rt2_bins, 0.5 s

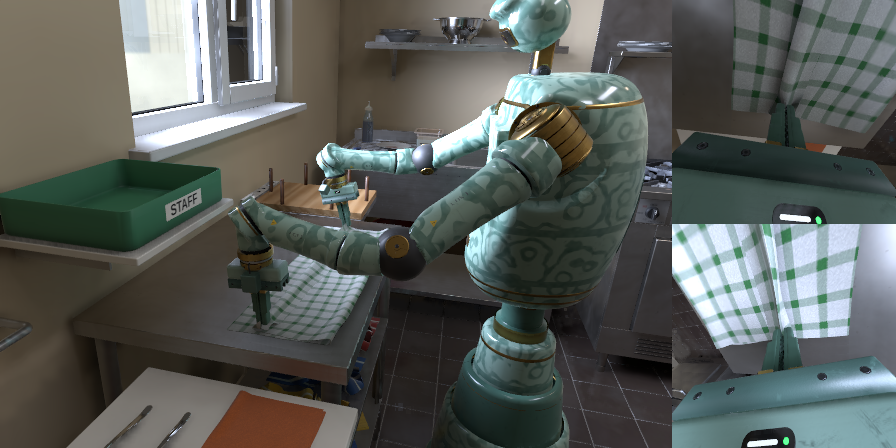R 512 -295 899, -26 1 -97, 97 0 -26, 3. L 543 321 900, -8 0 -100, -100 1 8, 2. Base. Camera 204 1117 1413, 22 -91 -34, -97 -24 3

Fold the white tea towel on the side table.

0 146 128 130 128 128 128 120 146 128 131 128 128 130 121 128 128 128
